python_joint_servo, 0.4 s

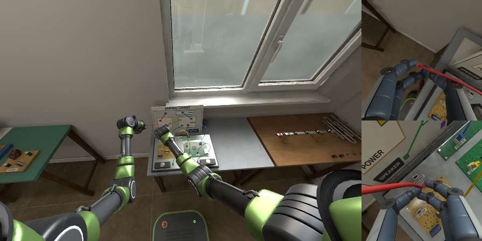R joints -32 29 63 -4 -50 151, 664 67 859, 28 -27 -92, -60 -80 6, 0, tips 0 -9 143, 12 13 147, -12 -4 141. L joints 6 21 86 27 -76 101, 693 271 926, 33 25 -91, 44 -89 -9, 0, tips 0 7 142, 12 -15 148, -12 4 141. Torso joints 664. Base. Camera 114 -4 1668, 67 -5 -74, -7 -100 0
right.servo_j([-0.551, 0.505, 1.100, -0.076, -0.869, 2.639])
right.gripper.move(0.000)
right.move_thumb(0.000, -0.009, 0.143)
right.move_index(0.012, 0.013, 0.147)
right.move_middle(-0.012, -0.004, 0.141)
left.servo_j([0.109, 0.370, 1.510, 0.465, -1.332, 1.763])
left.gripper.move(0.000)
left.move_thumb(0.000, 0.007, 0.142)
left.move_index(0.012, -0.015, 0.148)
left.move_middle(-0.012, 0.004, 0.141)
torso.move(0.664)
base.move(0.000, 0.000, 0.000)

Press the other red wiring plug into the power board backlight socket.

right.servo_j([-0.548, 0.513, 1.061, -0.085, -0.839, 2.653])
right.move_thumb(0.000, 0.012, 0.132)
right.move_index(0.012, -0.018, 0.129)
right.move_middle(-0.012, -0.015, 0.135)
left.servo_j([0.113, 0.366, 1.424, 0.478, -1.255, 1.716])
left.move_thumb(0.000, -0.017, 0.128)
left.move_index(0.012, 0.014, 0.134)
left.move_middle(-0.012, 0.015, 0.134)
